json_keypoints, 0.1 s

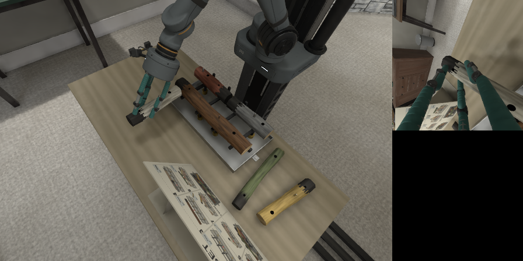R 647 -17 170, 60 8 -79, -28 -91 -31, 50. Base. Camera 771 395 714, -34 -38 -86, -78 63 4
{"arm": {"points": [574.3, -27.1, 265.1, 656.7, 14.5, 180.9, 636.9, -49.2, 159.2]}, "base": [0.0, 0.0, 0.000]}

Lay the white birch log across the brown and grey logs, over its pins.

{"arm": {"points": [552.9, -7.5, 279.7, 634.4, 27.1, 193.2, 615.3, -27.5, 174.7]}, "base": [0.0, 0.1, 0.000]}
